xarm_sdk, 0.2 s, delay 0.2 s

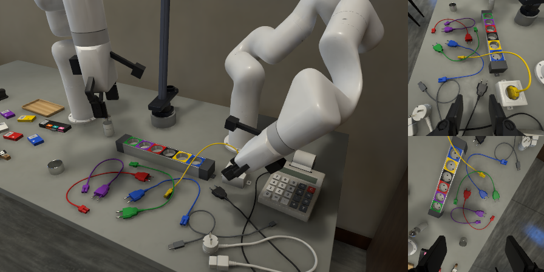R 389 37 1057, 0 4 -100, 96 28 1, 89. L 364 364 918, -15 -63 -76, -98 22 0, 43. Camera 945 458 1390, -80 -24 -55, -29 96 0
right.set_servo_cartesian([388.9, 37.4, 1057.0, 179.2, -2.2, 106.0])
right.set_gripper_position(850)
left.set_servo_cartesian([363.8, 364.4, 918.0, 179.7, -40.3, -102.4])
left.set_gripper_position(408)

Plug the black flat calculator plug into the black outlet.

right.set_servo_cartesian([389.0, 37.5, 1057.1, 179.3, -2.2, 106.0])
left.set_servo_cartesian([364.2, 364.2, 882.3, 179.3, -55.5, -120.3])
